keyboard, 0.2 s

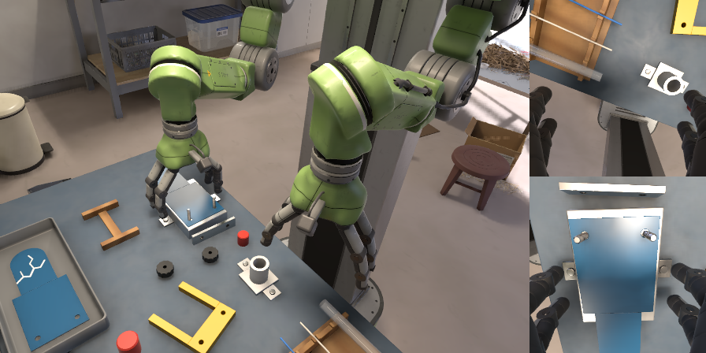R -128 520 584, 0 100 0, -77 0 -63, 107, tips 19 -61 147, 18 61 147, -18 62 147, -18 -62 147. L 100 434 375, 0 100 0, -88 0 48, 126, tips 18 74 147, 18 -74 147, -18 -74 147, -18 74 147. Base. Camera 1377, 3 62 78, 100 -5 0

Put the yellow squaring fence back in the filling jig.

R> r2
